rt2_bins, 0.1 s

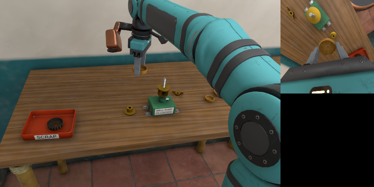R 623 89 1036, 0 1 -100, -88 47 1, 53. Camera -75 237 1416, 80 -18 -57, -18 -98 5

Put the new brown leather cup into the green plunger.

0 124 111 126 128 128 128 141
